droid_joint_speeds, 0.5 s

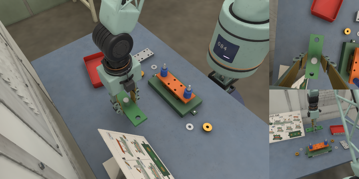R joints 1 43 112 1 26 -91, 735 -11 94, -3 1 -100, -100 1 3, 56. Torso joints 220. Base. Camera 929 376 790, -31 -50 -81, -81 59 -6

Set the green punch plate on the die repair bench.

[0.01, 0.10, -0.02, 0.00, -0.08, -0.01, 0.75, 0.000, 0.000, 0.000, 0.000]
